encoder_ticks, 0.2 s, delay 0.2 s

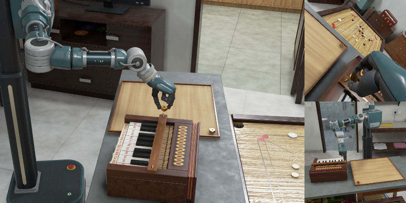R joints 44 82 -47 87 81 -49 6, 539 -502 176, 1 0 -100, 100 -4 1, 10, tips 15 30 124, 15 65 125, 6 45 63, -10 43 56, -22 42 51. Torso joints 729. Base. Camera 310 -1855 960, 12 86 -49, 99 -12 2
2545,2985,1510,3034,2965,1491,2119,10,15,30,124,15,65,125,6,45,63,-10,43,56,-22,42,51,729,0,0,2048

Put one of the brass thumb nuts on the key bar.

2533,2990,1504,3047,2958,1507,2134,0,16,39,122,16,56,123,6,45,63,-10,43,56,-21,42,52,729,0,0,2048
